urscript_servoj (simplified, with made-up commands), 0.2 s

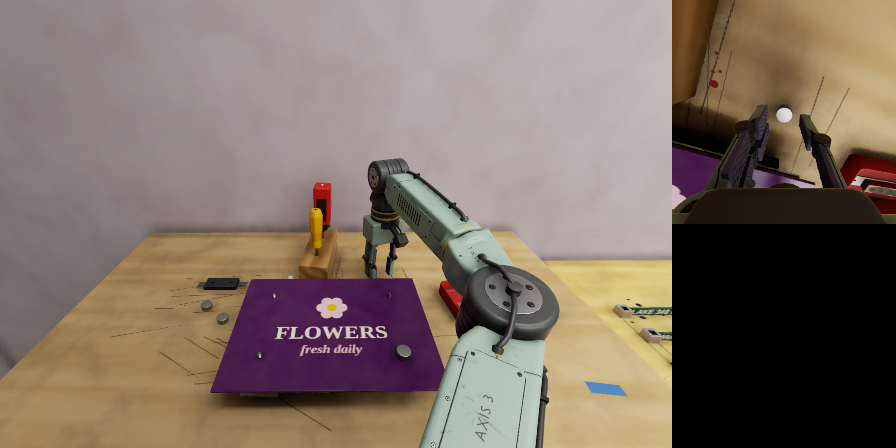R joints 41 100 -87 59 97 -98 -1, 864 -120 47, 0 0 -100, 35 -94 0, 40. Torso joints 617. Base. Camera 247 -1 514, 88 -1 -48, -1 -100 0
servoj([0.7122, 1.7428, -1.5125, 1.0366, 1.6917, -1.7104, -0.0158])
rq_move(170)
set_torso([0.617])
set_base([0.000, 0.000, 0.0000])

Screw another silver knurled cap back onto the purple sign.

servoj([0.7216, 1.7149, -1.5189, 1.0573, 1.6730, -1.6892, -0.0077])
set_base([0.000, 0.000, 0.0001])
